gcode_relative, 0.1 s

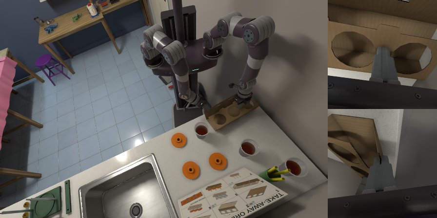R 344 127 69, 14 63 -76, -80 -38 -47, 1. L 354 327 73, 7 3 -100, -42 91 0, 0. Base. Camera 856 -17 998, -50 -14 -85, 3 98 -18

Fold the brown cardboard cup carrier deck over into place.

T1 G91 G1 X4.1 Y2.2 Z2.2 A-1.5 B3.4 C0.0 S0.0
